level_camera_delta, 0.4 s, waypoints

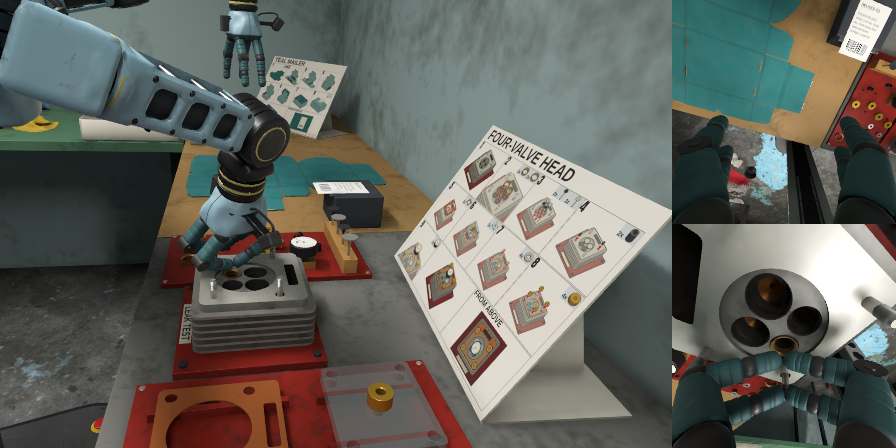R -140 330 614, -23 94 24, -72 0 -70, 1, tips 19 -10 106, 19 8 105, -19 8 105, -19 -8 105. L -197 122 1111, 0 100 0, 48 0 -88, 112, tips 19 66 131, 19 -66 131, -19 -66 131, -19 66 131. Base. Camera 1213, 3 38 92, 100 -7 0

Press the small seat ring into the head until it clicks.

R500511501500500500507t500498503i500504504m500504504r500496504 L500500500 B500500500
